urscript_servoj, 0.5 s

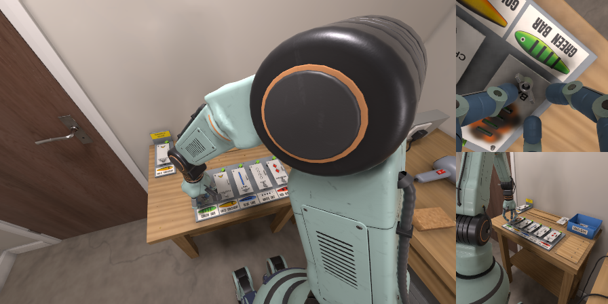R joints -31 17 119 -8 37 -59, 339 211 39, 0 0 -100, -12 99 0, 30, tips 0 -23 147, 20 11 146, -20 12 147. Torso joints 240. Base. Head -16 50. Camera 49 189 621, 62 -18 -77, -28 -96 0
servoj([-0.5386, 0.2908, 2.0707, -0.1480, 0.6446, -1.0378])
rq_move(201)
set_thumb([0.000, -0.023, 0.147])
set_index([0.020, 0.011, 0.146])
set_middle([-0.020, 0.012, 0.147])
set_torso([0.240])
set_base([0.000, 0.000, 0.0000])
set_head([-0.2786, 0.8723])

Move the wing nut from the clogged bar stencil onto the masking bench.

servoj([-0.5212, 0.2647, 2.1291, -0.1519, 0.6109, -1.0489])
rq_move(202)
set_thumb([0.000, -0.022, 0.147])
set_middle([-0.019, 0.012, 0.147])
set_head([-0.2806, 0.8701])
